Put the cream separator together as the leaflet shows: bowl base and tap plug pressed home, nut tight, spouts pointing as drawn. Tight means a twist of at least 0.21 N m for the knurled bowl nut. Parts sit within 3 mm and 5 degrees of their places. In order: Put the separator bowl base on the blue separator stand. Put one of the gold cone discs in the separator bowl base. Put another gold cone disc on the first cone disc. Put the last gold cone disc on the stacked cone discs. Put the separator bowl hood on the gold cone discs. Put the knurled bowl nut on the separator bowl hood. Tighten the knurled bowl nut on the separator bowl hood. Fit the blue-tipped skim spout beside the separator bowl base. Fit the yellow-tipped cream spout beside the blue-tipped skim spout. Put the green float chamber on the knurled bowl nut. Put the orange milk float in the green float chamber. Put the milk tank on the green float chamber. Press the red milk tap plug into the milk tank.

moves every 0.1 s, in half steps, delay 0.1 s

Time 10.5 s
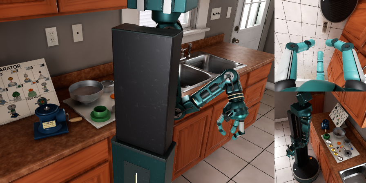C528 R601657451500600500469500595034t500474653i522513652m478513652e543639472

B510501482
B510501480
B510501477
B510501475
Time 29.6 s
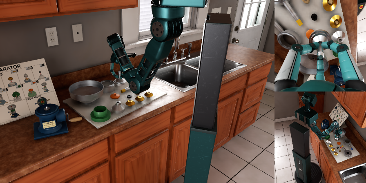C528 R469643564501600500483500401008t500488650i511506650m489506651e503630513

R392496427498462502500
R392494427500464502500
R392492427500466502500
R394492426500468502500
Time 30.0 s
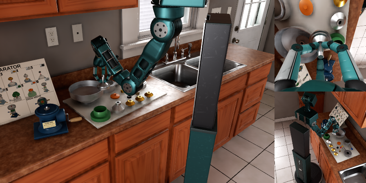C528 R443642547501600500513500401008t500488650i511506650m489507651e493627507

R396490426498470502500
R396490422498472502500t500526482i466481469m535481468
R397488420500474502500
R401488417500476502500
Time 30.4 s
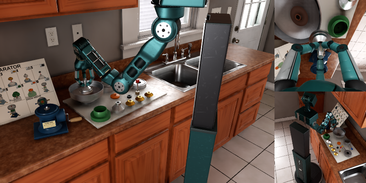C528 R424641533501600500531500405008t500488650i511506650m489506651e481621500

R403488415500478502500
R406488411498480502500
R410486408498482502500
R416486410500484502500
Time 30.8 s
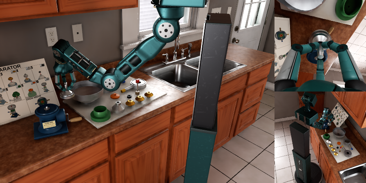C528 R404639515501600500545500411008t500488650i511506650m489506651e470612492

R423488415500484502500
R446500434500488502500
R469508458498494502500
R490510483
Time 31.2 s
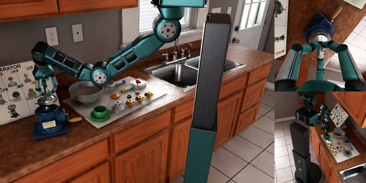C528 R389638499501600501554500416008t500488650i511506650m489506651e463603485

hold
hold
hold
hold
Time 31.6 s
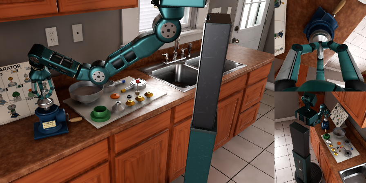C528 R388639498500600500554499416008t500488650i511506650m489506651e462602484

hold
R506504499
R506512499
R506522499i466482469m535481468
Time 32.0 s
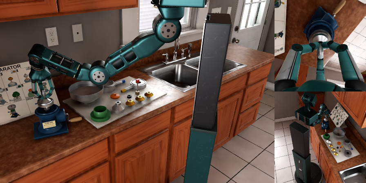C528 R388639498500600500554499416008t500488650i511506650m489506651e463603484

R506528501i466482469m535481468
R506526501i466482469m535481468
R506522501i466482469m535481468
R506520499i466482469m535481468
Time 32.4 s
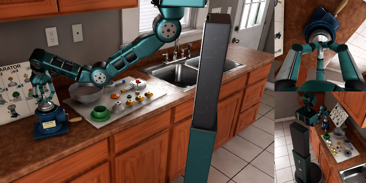C528 R388645498501600500554499416008t500488650i511506650m489506651e464604485

R506522499i466482469m535481468
R506532499i466482470m535482469
R506540499i466482471m535482469
R506544499
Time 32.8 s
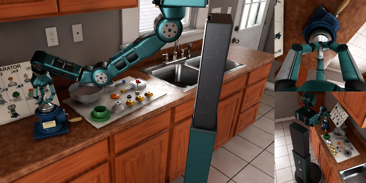C528 R388646498499600500554501416008t500488650i511506650m489506650e464604485

R506544499
R504546500
R504544500
R504532500
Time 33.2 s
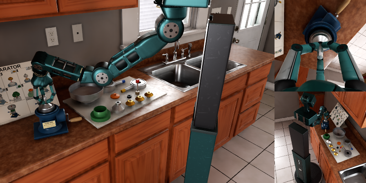C528 R388646498498600500553501416008t500488650i511506650m489506650e464604485

R504518500
R504506500
R504498500
R506492499
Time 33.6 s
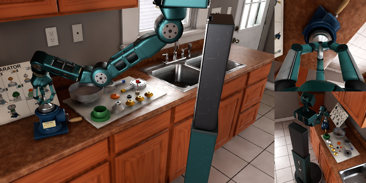C528 R388646498500600500554500416008t500488650i511506650m489506650e464604485

R506488499
hold
hold
R506494497t500520488i473484479m527484479
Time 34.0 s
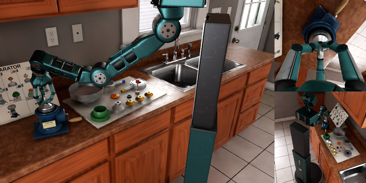C528 R388646498501600499554499416008t500488650i511506650m489506650e464605485

R506500497t500507496i490494494m510494494
Rt500499500i500500501m499500500
Ri501501500
Rt500499500i501501500m499501500
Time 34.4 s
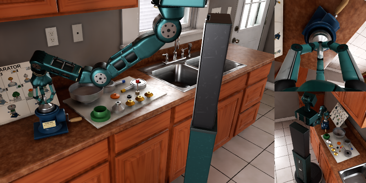C528 R388645498500600500554500416011t500486650i512507651m487507651e464604485

Rt500499499i502501499m499501499
Rt500494500i505503500m495503500
Rt500486501i511507501m490506501
hold
